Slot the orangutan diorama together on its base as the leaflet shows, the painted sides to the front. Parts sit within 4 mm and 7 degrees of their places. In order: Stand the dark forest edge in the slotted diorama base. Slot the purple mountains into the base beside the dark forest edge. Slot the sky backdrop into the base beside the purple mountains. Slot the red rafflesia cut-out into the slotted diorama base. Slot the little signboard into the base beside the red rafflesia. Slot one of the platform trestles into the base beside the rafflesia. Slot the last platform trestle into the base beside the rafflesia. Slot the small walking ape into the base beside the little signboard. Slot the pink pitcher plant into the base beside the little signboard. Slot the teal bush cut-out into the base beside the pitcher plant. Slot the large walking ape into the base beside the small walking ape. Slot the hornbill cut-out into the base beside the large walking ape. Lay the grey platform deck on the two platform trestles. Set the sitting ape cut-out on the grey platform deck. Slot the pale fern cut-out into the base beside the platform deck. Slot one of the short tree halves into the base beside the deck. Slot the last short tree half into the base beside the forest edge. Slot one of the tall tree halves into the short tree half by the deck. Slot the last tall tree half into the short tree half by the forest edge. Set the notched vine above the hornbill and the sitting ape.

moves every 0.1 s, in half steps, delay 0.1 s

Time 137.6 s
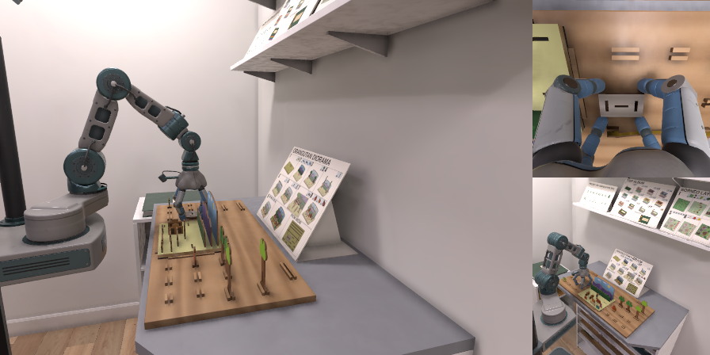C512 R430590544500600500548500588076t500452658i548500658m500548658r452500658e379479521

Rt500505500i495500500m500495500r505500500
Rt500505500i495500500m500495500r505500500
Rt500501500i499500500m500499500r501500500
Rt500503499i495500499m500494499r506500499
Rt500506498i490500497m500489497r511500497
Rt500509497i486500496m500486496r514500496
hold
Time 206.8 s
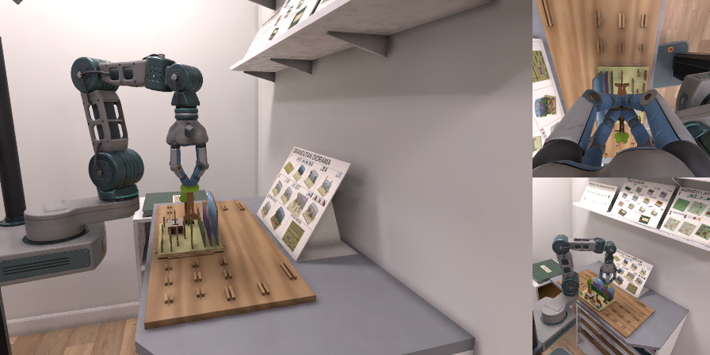C512 R446544472501600499412501548005t500489657i511500657m500513656r487500657e378475497

R500512500t501515491i480501487m503479487r522501486
R500510500t501515491i480501487m503479487r522501486
R500510500t501515491i480501487m503479487r522501486
R500512500t501515491i480501488m503479487r522501487
R500512500t501515491i480501488m503479487r522501487
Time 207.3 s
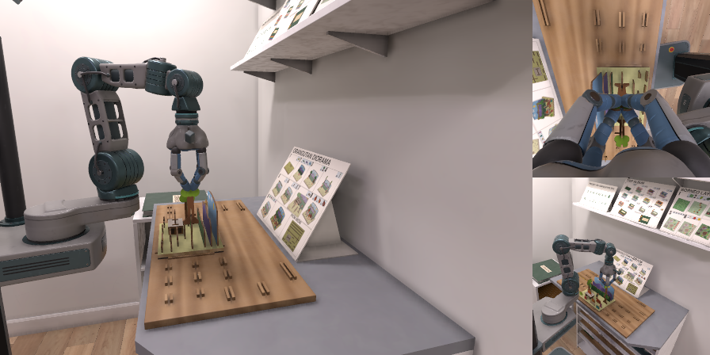C512 R446547472501600499412501548005t500489657i511500657m500513656r487500657e378475497

R500512500t501515491i480501488m503479487r522501486
R500512500t501515491i480501487m503479487r522501486
R500512500t501515491i480501487m503479487r522501486
R500510500t501515491i480501487m503479487r522501486
R500510500t501515491i480501488m503479487r522501487
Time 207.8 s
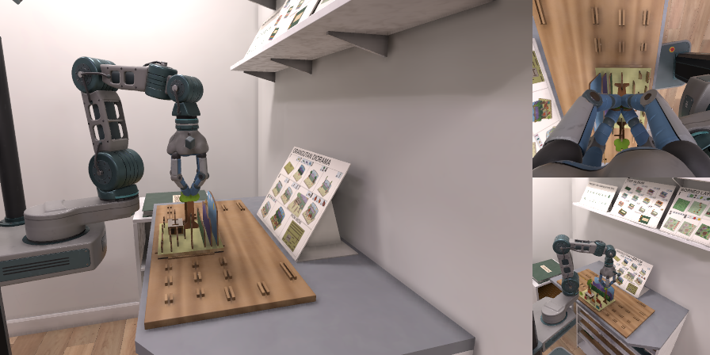C512 R446551472501600499412501548005t500489657i511500657m500513656r487500657e378475497

R500512500t501515491i480501488m503479487r522501487
R500512500t501515491i480501488m503479487r521501487
R500512500t501515491i480501488m503479487r522501487
R500510500t501515491i480501487m503479487r522501486
R500510500t501515491i480501487m503479487r522501486
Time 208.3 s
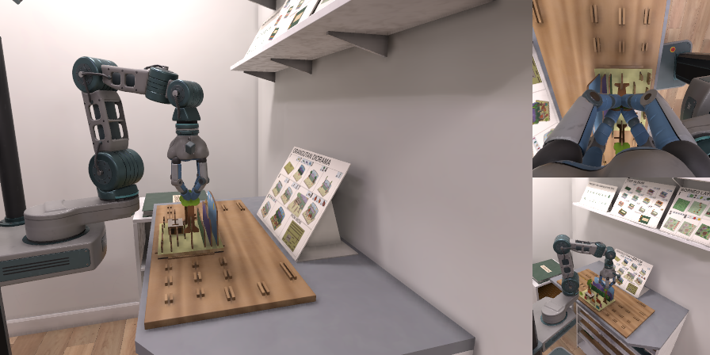C512 R446554472501600499412501548005t500489657i511500657m500513656r487500657e379475497

R499512499t501515491i480501488m503479487r521501487
R499512499t501515491i480501488m503479487r521501487
R500512500t501515491i481501488m503479487r521501487
R500512500t501515491i480501488m503479487r521501487
R500512500t501515491i480501488m503479487r521501487
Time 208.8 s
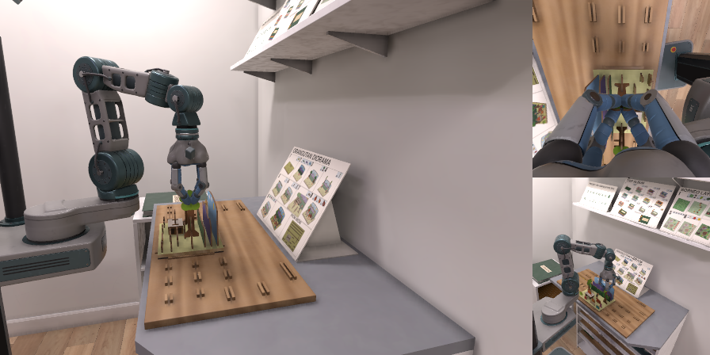C512 R446557472501600499412501548005t500489657i511500657m500513656r487500657e379475497

R500510500t501515491i480501488m503479487r521501487
R500510500t501515491i480501488m503479487r521501487
R500512500t501515491i480501488m503479487r521501487
R500512500t501515491i480501488m503479487r521501487
R500512500t501515491i480501488m503479487r521501487
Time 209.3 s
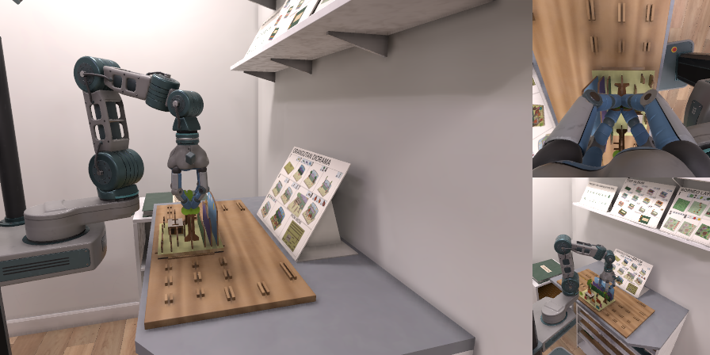C512 R446560472501600499412501548005t500489657i511500657m500513656r487500657e380475496

R500512500t501515491i480501488m503479487r521501487
R500510500t501515491i480501488m504479487r521501487
R500510500t501515491i480501488m504479487r521501487
R500510500t501515491i480501488m504479487r521501487
R500508500t501515491i480501488m504479487r521501487
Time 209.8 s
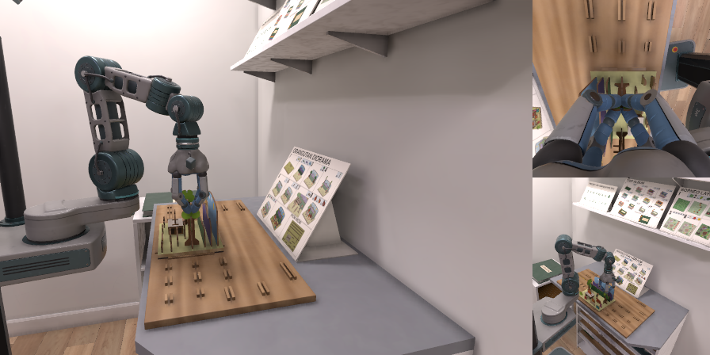C512 R446563472501600499412501548005t500489657i511500657m500513656r487500657e381475496

Rt501515491i480501488m504479487r521501487
Rt501515491i481501488m504479487r521501487
Rt501515491i480502488m504479487r521501487
Rt501513493i484501491m503483490r517501490
Rt500505498i494500497m501493497r507500497
Rt500499500i501500500m500501500r499500500
Rt500497500i503500500m500503500r497500500
Rt500495500i505500500m500505500r495500500
Rt500491500i509500500m500508500r492500500
Rt500490500i509500500m500510501r492500500
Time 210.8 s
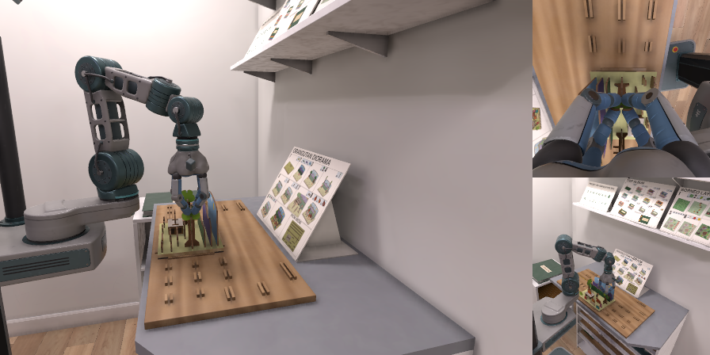C512 R446563472501600499412501548011t500486657i514500657m500516656r484500657e381475496

Rt500494500i506500500m500504501r496500500
Rt500499500i502500500m500500501
Rr501500500
hold
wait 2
R500484500
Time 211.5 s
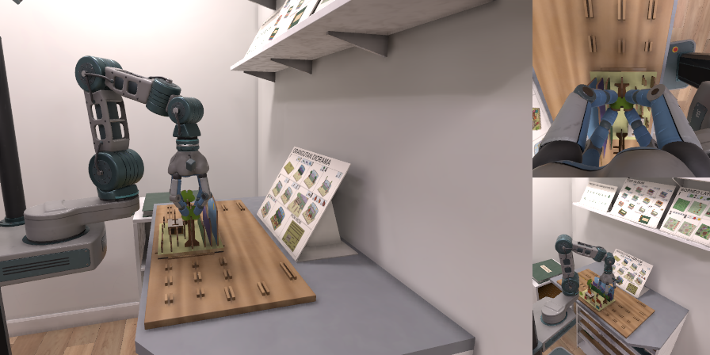C512 R446564472501600499412501548024t500479657i522500657m500521658r478500657e381475496

R500466503
R499446518
R500436541t500498500i502500500m500502500r498500500
R498444572
R496464598
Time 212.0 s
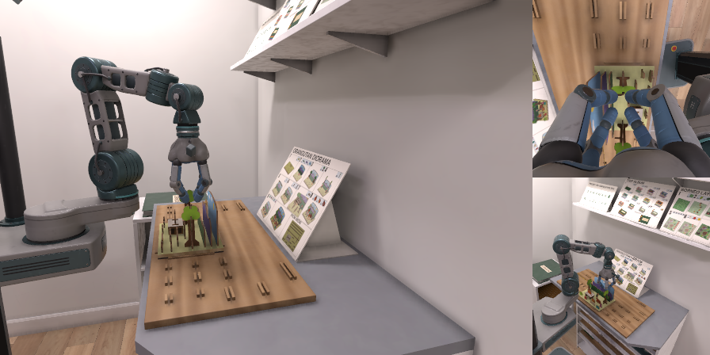C512 R446553476501600499412501548024t500479657i522500657m500522658r478500657e377475497

R496488612e484498520
R496504615501500501500
R496516615
R496522612501500501500
R496528609
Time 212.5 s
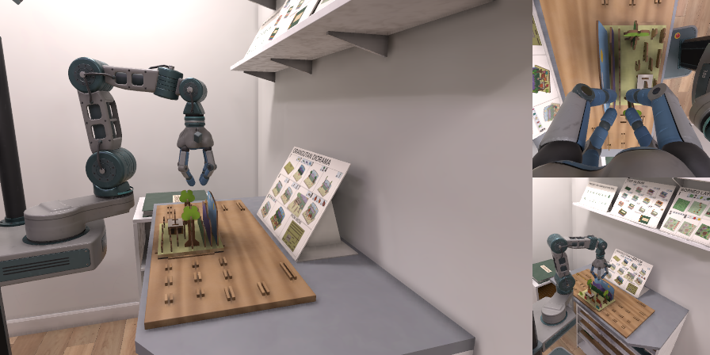C512 R445550505500600499412501548027t500477657i524500657m500523658r476500657e373475502

R496534609
R497538608
R496544606
R496548603
R497552602
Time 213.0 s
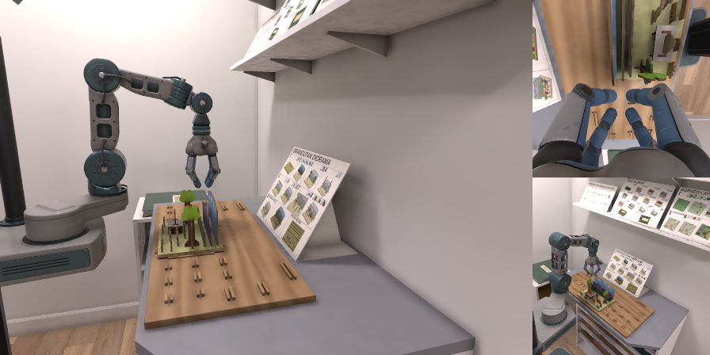C512 R443560533500600499412500548027t500477657i524500657m500523658r476500657e379475508

R498560598
R498566592
R498570581
R498570564e530524550
R500560538e521520536
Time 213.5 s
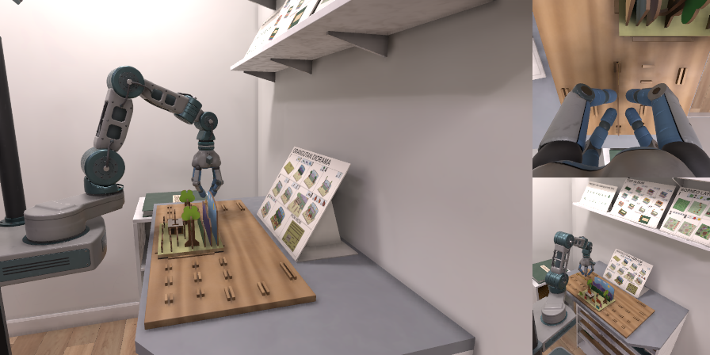C512 R442576558500600499412500548027t500477657i524500657m500523658r476500657e389479522

R500544517e515512519
R502522504503500500500e507506507
hold
hold
hold
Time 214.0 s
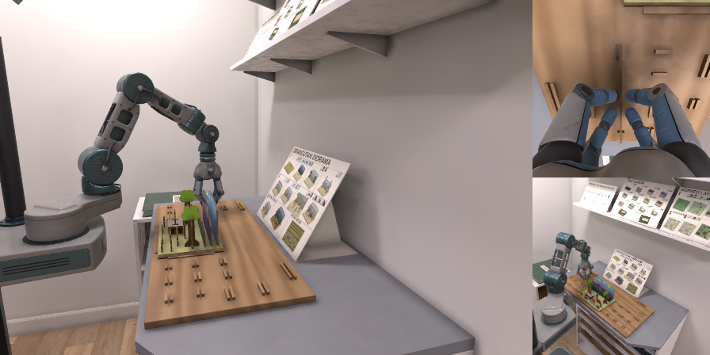C512 R442585564499600500412500548027t500477657i524500657m500523658r476500657e393482527

hold
R501500499
hold
R503500497
hold
hold
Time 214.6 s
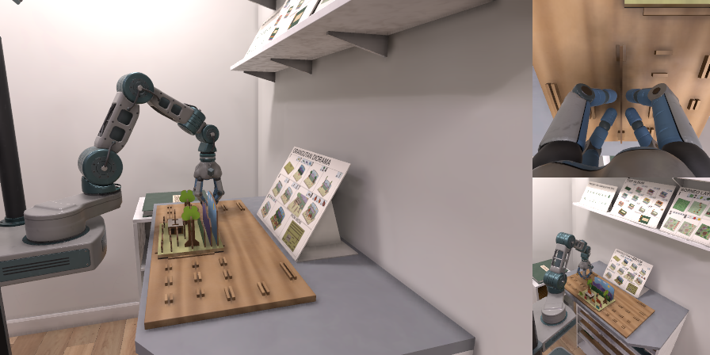C512 R442585563500600500412500548027t500477657i524500657m500523658r476500657e393482527

hold
R500510500
R500520500
R500524500
R499522499
R500514500
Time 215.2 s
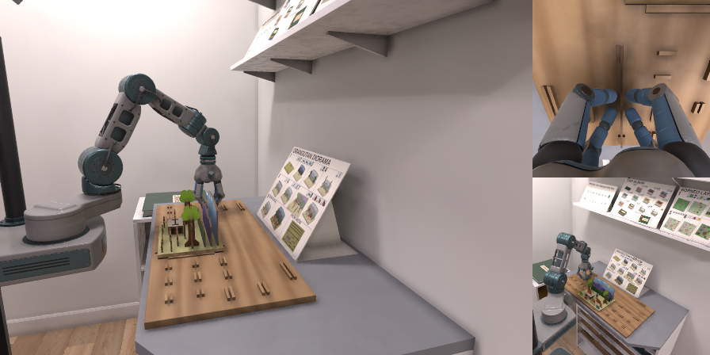C512 R442588563499600500412500548027t500477657i524500657m500523658r476500657e394483528

hold
R500500500
Rt500504500i496500500m500495500r504500500
hold
Rt500504500i496500500m500495500r504500500
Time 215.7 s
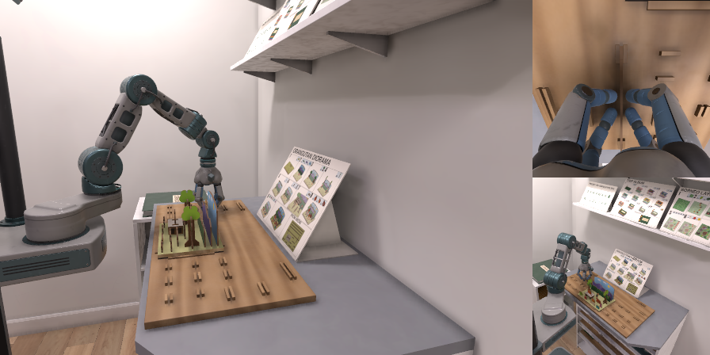C512 R442590563500600500412500548024t500478657i522500657m500522658r478500657e395483529

Rt500504500i496500500m500495500r504500500
Rt500504500i496500500m500495500r504500500
Rt500504500i496500500m500495500r504500500
Rt500504500i496500500m500494499r504500500
Rt500504500i496500500m500494499r504500500
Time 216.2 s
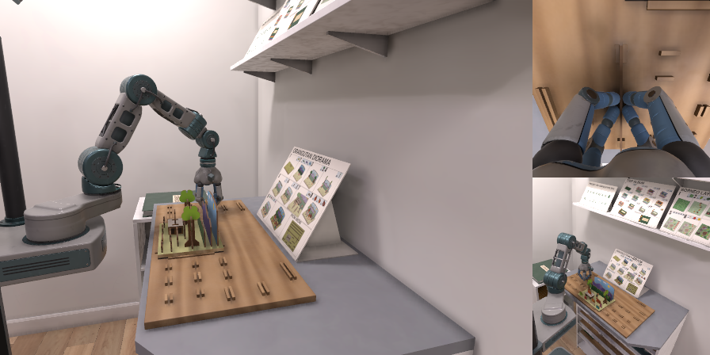C512 R442590563500600500412500548012t500484657i517500657m500515658r483500657e395483529

Rt500499500i496500500m500499499r504500500
Rt500499500i495500500r499500500
Rt500504498i496500498m500493497r505500498
Rt500511495i488500493m500484492r513500493
Rt500516492i480500487m500477487r523500487
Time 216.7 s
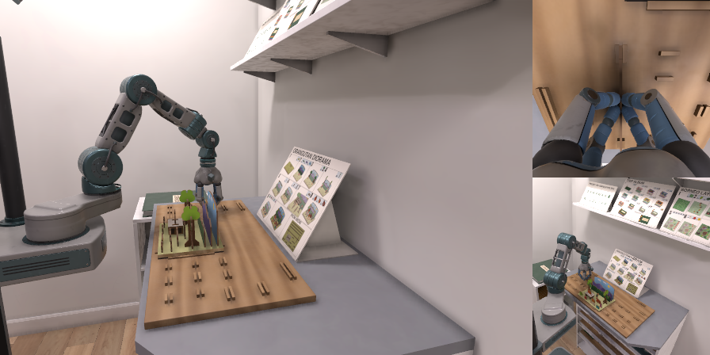C512 R442590563500600500412500548009t500485657i513500658m500513657r485500657e395483528

Rt500516491i479500486m500477486r523500486
Rm500477486
hold
Rt500514492
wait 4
R499500501
hold
hold
hold
R500484500
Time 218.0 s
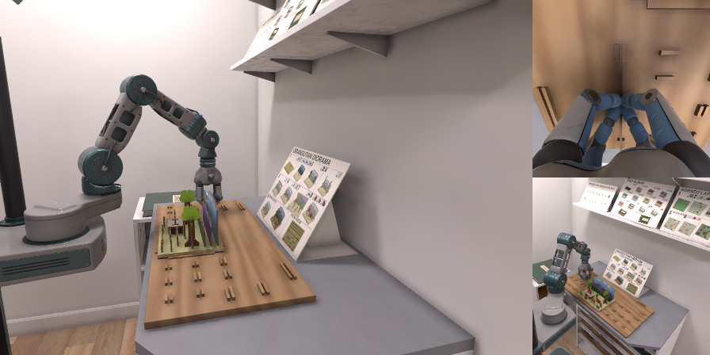C512 R442590564500600500412500548005t500488656i512500656m500511657r487500657e395483529

R499466499
R495442490
R492426482
R486418462
R479418441
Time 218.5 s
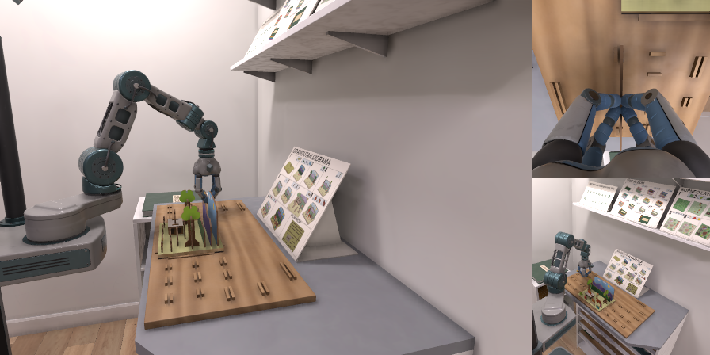C512 R441579562500600500412500548005t500488656i512500656m500511657r487500657e390480524

R475426424
R475436416
R481446410
R483450404e444496461
R490456400e450500469
